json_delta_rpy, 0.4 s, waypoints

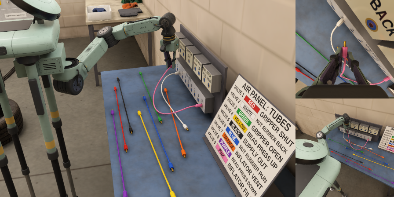R 769 91 158, 10 6 -99, 74 -67 3, 14. Base. Camera 385 -1384 800, 14 86 -49, 98 -19 -4

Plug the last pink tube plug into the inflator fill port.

{"arm": {"position": {"x": -9.5, "y": -95.9, "z": 29.4}, "rotation": {"roll": 0.1, "pitch": 0.6, "yaw": -18.8}, "grip": 0.00}}
